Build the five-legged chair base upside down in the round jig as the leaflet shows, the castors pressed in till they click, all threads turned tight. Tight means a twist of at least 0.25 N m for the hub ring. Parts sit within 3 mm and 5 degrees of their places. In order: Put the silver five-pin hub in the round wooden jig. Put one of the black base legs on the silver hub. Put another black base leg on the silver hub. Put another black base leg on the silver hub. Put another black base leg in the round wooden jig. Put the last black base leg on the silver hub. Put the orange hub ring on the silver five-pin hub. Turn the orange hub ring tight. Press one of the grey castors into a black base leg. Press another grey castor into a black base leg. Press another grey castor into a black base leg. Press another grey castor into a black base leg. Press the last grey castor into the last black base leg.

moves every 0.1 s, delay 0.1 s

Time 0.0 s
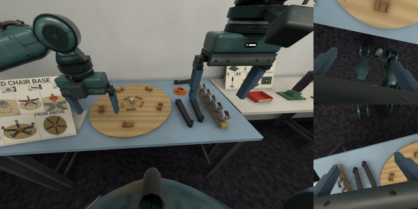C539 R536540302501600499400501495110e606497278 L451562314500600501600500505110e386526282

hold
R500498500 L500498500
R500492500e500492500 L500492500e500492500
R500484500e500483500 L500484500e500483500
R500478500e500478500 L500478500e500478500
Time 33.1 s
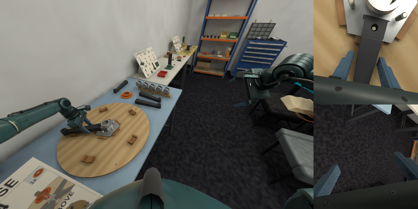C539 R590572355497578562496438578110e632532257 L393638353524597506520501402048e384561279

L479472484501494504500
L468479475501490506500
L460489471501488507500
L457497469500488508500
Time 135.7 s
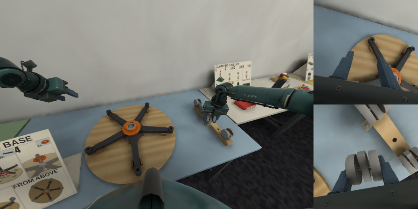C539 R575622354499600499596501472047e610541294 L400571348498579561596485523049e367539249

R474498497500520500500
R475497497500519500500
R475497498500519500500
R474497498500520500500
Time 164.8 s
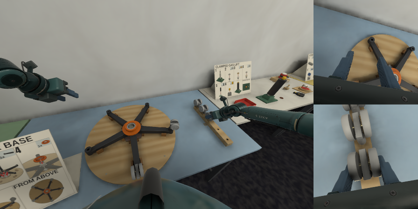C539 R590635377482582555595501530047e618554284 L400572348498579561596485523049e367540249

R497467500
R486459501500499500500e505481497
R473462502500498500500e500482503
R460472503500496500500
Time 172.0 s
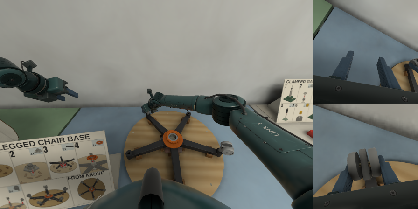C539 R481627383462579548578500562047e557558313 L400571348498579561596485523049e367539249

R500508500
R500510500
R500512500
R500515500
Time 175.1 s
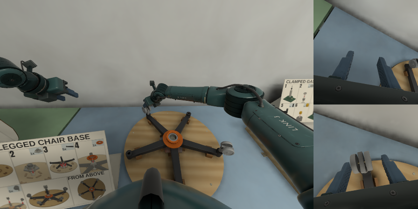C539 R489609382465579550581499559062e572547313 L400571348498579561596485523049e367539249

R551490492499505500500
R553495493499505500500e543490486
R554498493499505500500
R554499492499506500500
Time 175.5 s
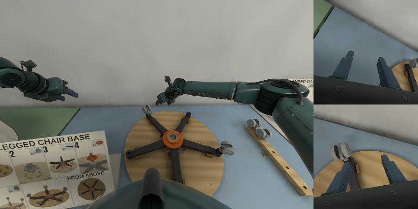C539 R512605379469580552585500552062e591542307 L400571348498579561596485523049e367539249

R555500492499506499500
R554501492500506499500
R553501492500506500500
R552501492499505500500e531496475
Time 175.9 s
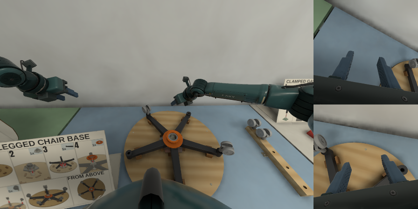C539 R533604376473580554589499545062e603542300 L400571348498579561596485523049e367539249

R554501492499505500500e528496475
R554502492499506499500e526498473
R554503492499506499500e525500472
R553502493500506500500e521501473
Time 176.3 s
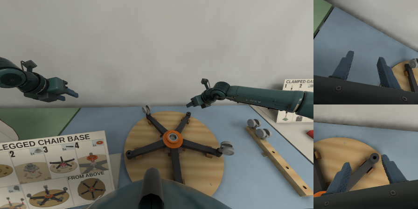C539 R559605372479581555593499537062e619542285 L400571348498579561596485523049e367539249

R553503492500506500500e520501472
R554504492499506500500e517501473
R554504492500505500500e515501475
R554505492500505499500
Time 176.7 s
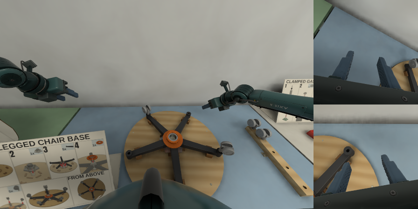C539 R582606370484581556596500529062e626542273 L400571348498579561596485523049e367539249

R554505492499506499500
R553506492499506500500
R553506492500506500500
R553506492500506500500
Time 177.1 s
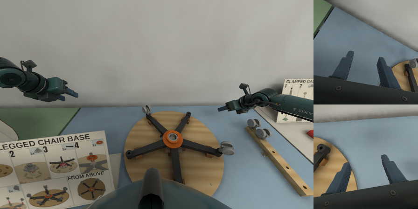C539 R606609366489581557598499520062e630543264 L400571348498579561596485523049e367539249

R552506492500506500500
R553507492500506500500
R553508492499505499500
R552507492499505499500
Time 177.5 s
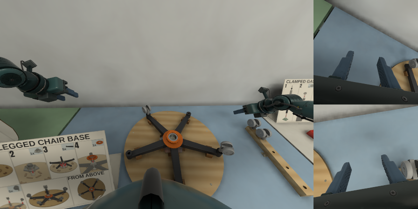C539 R626611363493581558599499513062e632544260 L400571348498579561596485523049e367539249

R548506493500505500500
R545506493500505500500
R533504495500504499500
R521503497500503499500
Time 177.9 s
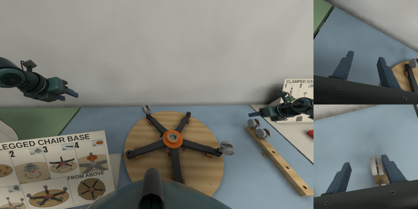C539 R649614360498582557600499505062e632546260 L400571348498579561596485523049e367539249

R510501499
hold
hold
hold
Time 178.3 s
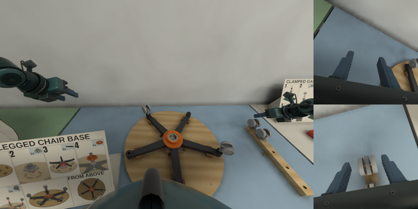C539 R653615359500582557600499503062e631546260 L400571348498579561596485523049e367539249

R501505501500500501500e499498505
R501509501
R501507501500500501500
hold
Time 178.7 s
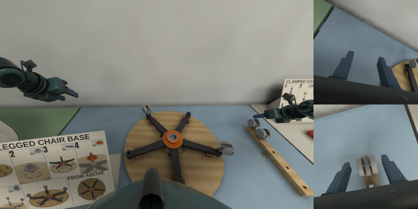C539 R653617360499582557600500503062e631546261 L400571348498579561596485523049e367539249

R500500500
hold
R499502501
R498509502500499501500
R497517502
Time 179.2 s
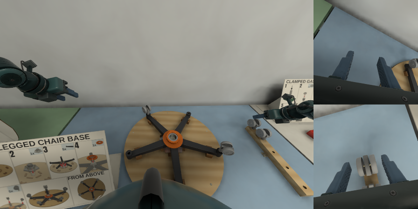C539 R654618360498582557600500503062e631546262 L400571348498579561596485523049e367539249

R498520502
R498521501501500500500
R500521500
R500520500
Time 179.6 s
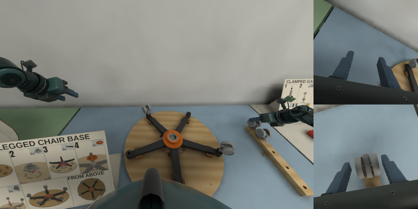C539 R652627360497582558600501504062e629551266 L400571348498579561596485523049e367539249

R500518500
R500515500
R500508500
hold
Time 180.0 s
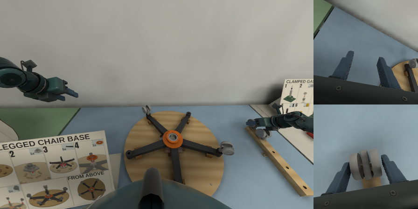C539 R652634360497581558600501504062e628554268 L400571348498579561596485523049e367539249

R500500500
R500500500500500500460
R500500500500500500460
R500500500500500500460
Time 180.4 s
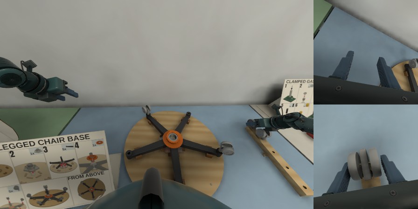C539 R653635360497581558600501504055e627554268 L400571348498579561596485523049e367539249

R500500500500500500460
R499500500500500500490
R499500500500500500490
R500500500500500500490
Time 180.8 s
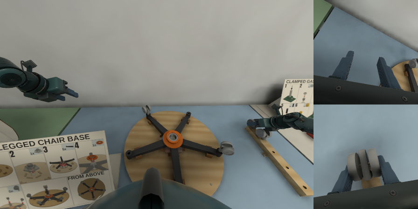C539 R653635360497581558600501504047e627554268 L400571348498579561596485523049e367539249

hold
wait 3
R499483500
R495468499500498501500
R479464495500494501500
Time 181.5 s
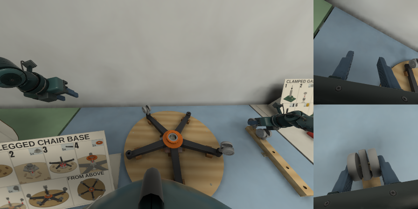C539 R652628360496581558600501505047e629550265 L400571348498579561596485523049e367539249

R461472491500490500500
R451481488500487500500
R446488487500485501500
R446491488500485501500
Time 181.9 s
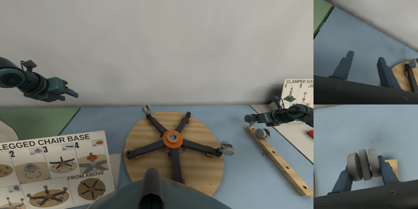C539 R635619356488581557598501520047e632546257 L400571348498579561596485523049e367539249

R446491488500485500500
R445491487500484500500
R445491487500485501500
R444492487500485501500
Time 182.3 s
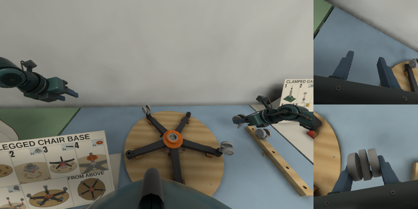C539 R608615350473581552590501544047e634544251 L400571348498579561596485523049e367539249

R445493486500485500500
R446493486501484500500
R445493486501484501500
R445494487500485501500e498498513
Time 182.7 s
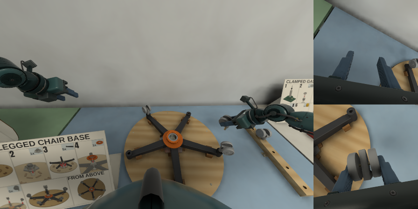C539 R585612343462581545577501564047e633545252 L400571348498579561596485523049e367539249

R445494487500485500500e497498517
R446495486500485500500e495500519
R446496486500485501500e494501521
R445497486500484501500e492499526
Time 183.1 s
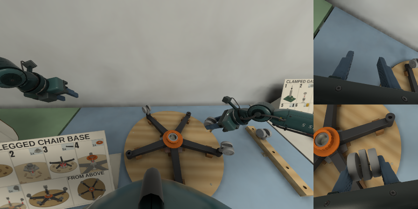C539 R564610338454581537563501578047e632544258 L400571348498579561596485523049e367539249

R445498485500485500500
R446498485500485500500
R446499486500485500500
R446500486501485501500
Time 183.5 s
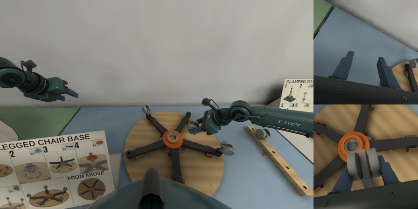C539 R540609331446580525543501590047e627544270 L400571348498579561596485523049e367539249

R446501485501485501500
R447501485500485500500e473502537
R446501485500485500500e468502538
R446502486500485501500e465503536
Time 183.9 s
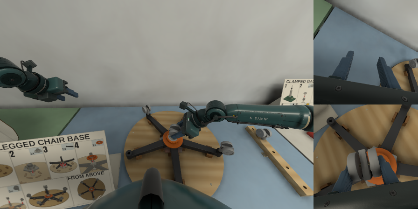C539 R514609324441580511519500598047e614546290 L400571348498579561596485523049e367539249

R447504485500485501500
R448504485501485500500
R448504485501485500500
R447503485500485501500
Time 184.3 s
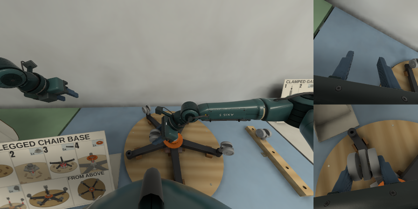C539 R490611317440580498496500600047e595550304 L400572348498579561596485523049e367539249

R448503486500486501500e453506521
R448503486500486501500e449506518
R450505486500486500500
R458508488500488500500
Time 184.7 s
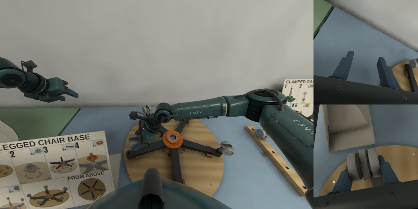C539 R468613311441579484474500597047e573553312 L400572348498579561596485523049e367539249

R469511491501491501500
R484511495501495501500
R495509499
hold
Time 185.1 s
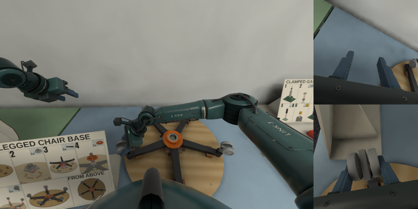C539 R459618308442579479466499594047e564558313 L400571348498579561596485523049e367539249

R501501500
R501500500
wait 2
R500501500
R500503501499501499500
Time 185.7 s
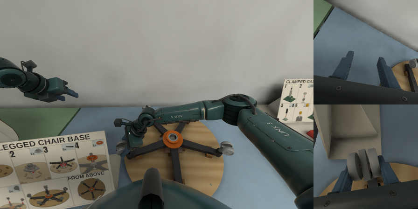C539 R459618308442579480466499594047e564558313 L400571348498579561596485523049e367539249

R500505501
R500505501500501499500
R501505501
R501505501500500499500
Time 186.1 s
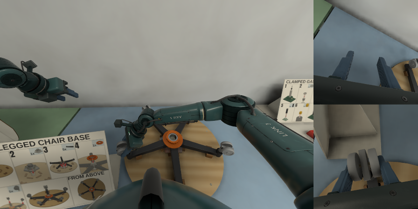C539 R459620308443580480467500594047e563558312 L400571348498579561596485523049e367539249

R500506501
R500506500
R501506500
R501507501
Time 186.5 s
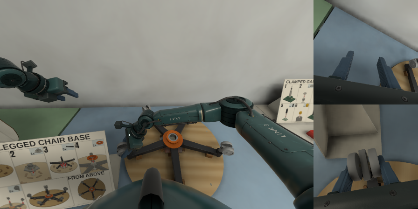C539 R459623308444580479467501594047e563560312 L400572348498579561596485523049e367539249

R501506501
R501505501
R501505501
R501506501
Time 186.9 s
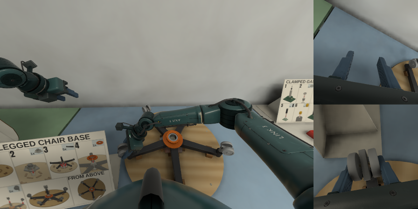C539 R459625308443580479467501594047e563561312 L400571348498579561596485523049e367539249

R501506501
R501506501
R501508501
R501510501
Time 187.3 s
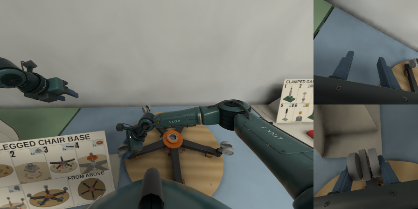C539 R459627309443580479467501594047e562563312 L400571348498579561596485523049e367539249

R501513501
R501514501
R500500501500500500500
R500500501501500499500
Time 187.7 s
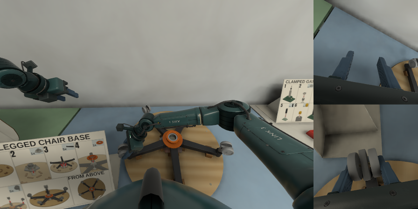C539 R459627309443579479467501594047e562563312 L400571348498579561596485523049e367540249

hold
hold
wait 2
R501499500
R501498500
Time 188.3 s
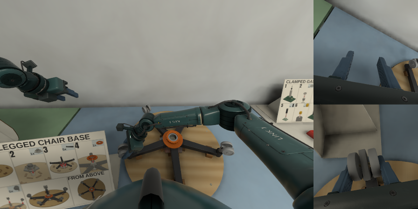C539 R459627308443579479467501594047e563563311 L400571348498579561596485523049e367539248

R501497500
R501497500502500498500
hold
hold
R500499500500500500500
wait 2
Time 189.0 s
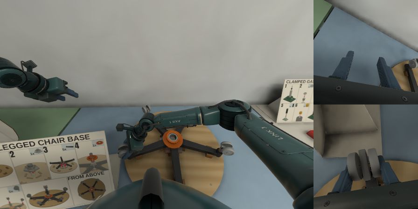C539 R459627308443579479467501594047e563563311 L400571348498579561596485523049e367539248

hold
R500500500
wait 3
R500499500500500500515
hold
hold
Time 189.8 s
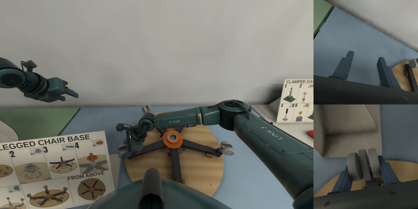C539 R459627308443580479467501594051e563563311 L400572348498579561596485523049e367539249

hold
hold
hold
R502484500501501499500
R506466501501502499500
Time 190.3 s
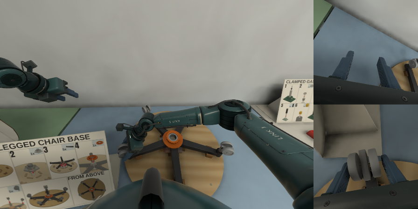C539 R459627308443580479467501594062e563563311 L400572348498579561596485523049e367539249

R516458504501505499500
R528461505500508499510
R540470507500511499500
R547482508500513499500
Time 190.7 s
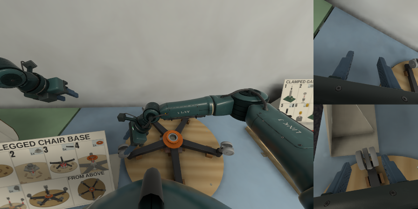C539 R467611310443581485474500597064e571552313 L400572348498579561596485523049e367539249

R551492509500514498500
R552498509500514498500
R553501510500515498500e548491476
R554502510500515498500e546492472
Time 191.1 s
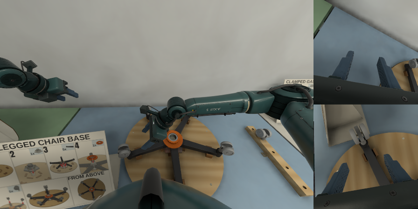C539 R491606314443582499497500600072e597545303 L400572348498579561596485523049e367540249

R554502509500515498500e542496469
R553503508499515498500e538498467
R553502509499515498500e536498464
R554501510500514498500e533495462
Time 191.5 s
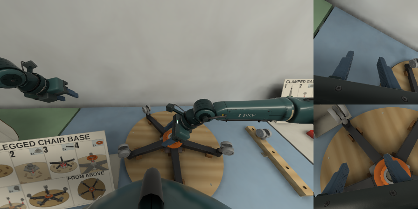C539 R511606318446584510518500598072e611543293 L400571348498579561596485523049e367539249

R554502509500514498500
R554502509499515498500
R554502508499515498500
R554501509499515498500
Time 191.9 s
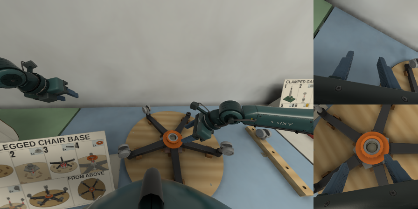C539 R538607323453585522542500591072e627543270 L400572348498579561596485523049e367540249

R554501509499515498500
R555502509499515498500
R555502509499515498500
R554501508499515499500
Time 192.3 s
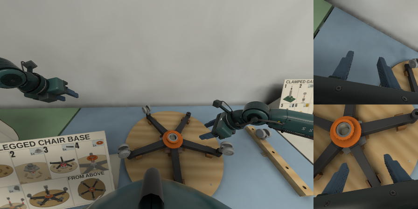C539 R562608327461587531561499579072e633543255 L400572348498579561596485523049e367539249

R555501508499515499500
R554501508499515498500
R554502508498515498500
R554502508498515499500
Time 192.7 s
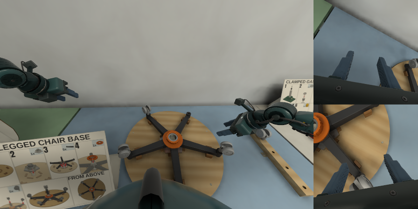C539 R585608331471588537577499563072e635543244 L400572348498579561596485523049e367540249

R554501508499515499500
R554501508499515499500
R555501508499515499500
R555501507498515499500
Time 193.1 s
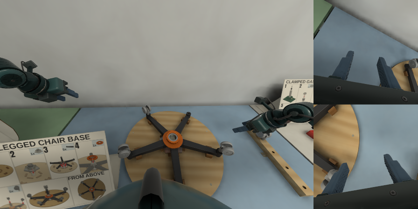C539 R609609335480589541590500544072e635542241 L400572348498579561596485523049e367540249

R555502507498515499500
R554501508499515499500
R553501507498515499500
R553503506498515499500
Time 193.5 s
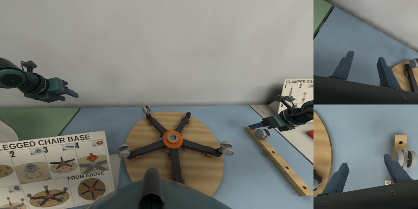C539 R633609338490590542597500523072e635543243 L400572348498579561596485523049e367539249

R548509506499513499500
R542514506499511499500
R526517504499507499500
R511516502500503499500
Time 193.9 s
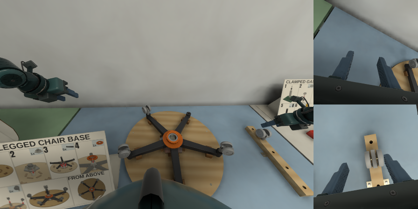C539 R653614341498592540600500505072e634544249 L400572348498579561596485523049e367539249

R503510500
hold
R500500500
hold
